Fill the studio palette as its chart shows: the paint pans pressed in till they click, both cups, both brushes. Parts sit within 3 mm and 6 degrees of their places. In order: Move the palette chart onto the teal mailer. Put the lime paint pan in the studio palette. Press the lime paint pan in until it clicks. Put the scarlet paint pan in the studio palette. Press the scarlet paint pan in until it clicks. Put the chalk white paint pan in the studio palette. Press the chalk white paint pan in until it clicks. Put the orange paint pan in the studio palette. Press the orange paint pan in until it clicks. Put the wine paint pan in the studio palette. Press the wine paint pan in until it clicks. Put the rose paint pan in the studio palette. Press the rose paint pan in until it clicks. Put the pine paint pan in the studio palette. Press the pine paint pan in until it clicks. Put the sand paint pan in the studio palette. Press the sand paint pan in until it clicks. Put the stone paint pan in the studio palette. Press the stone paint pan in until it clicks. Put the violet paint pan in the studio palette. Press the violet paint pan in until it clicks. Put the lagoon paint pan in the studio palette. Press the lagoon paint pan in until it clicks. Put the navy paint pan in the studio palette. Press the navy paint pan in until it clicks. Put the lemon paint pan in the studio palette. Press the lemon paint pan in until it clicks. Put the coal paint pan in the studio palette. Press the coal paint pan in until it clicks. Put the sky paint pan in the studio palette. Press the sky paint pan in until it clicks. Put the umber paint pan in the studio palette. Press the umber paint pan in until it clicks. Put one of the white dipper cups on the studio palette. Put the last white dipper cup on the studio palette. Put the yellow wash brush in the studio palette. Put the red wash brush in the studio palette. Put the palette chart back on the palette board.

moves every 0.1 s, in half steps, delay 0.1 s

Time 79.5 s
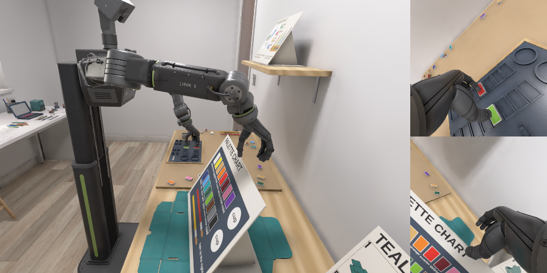C521 R533569396484599501597515520047t513509604i518569605m503569605r489569602l477571591e445515407 L483629555481598499402481498028t513490604i514433606m505464562r492467555l482468550e446556624

L539476595503432490500i499498500e478482529
L550484621503424490500i499498500e475480531
L560490640505420489500e475478531
L564494648505420489500e479480525
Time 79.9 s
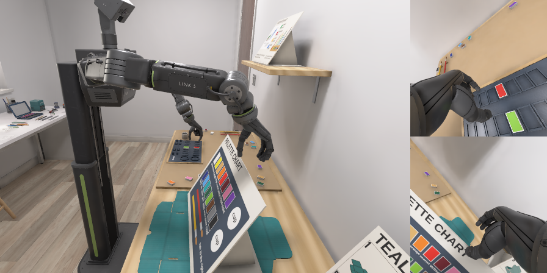C521 R532569396484599501597515520047t513509604i518569605m503569605r489569602l477571591e445515407 L488625567485599495406484469029t513490604i513432606m505464562r492467555l482468550e443553628

L565496652507422489500e485484519
L565498652509422490500e495486511
L565500652510422492500e512476503
L565502650510422492500e531462494
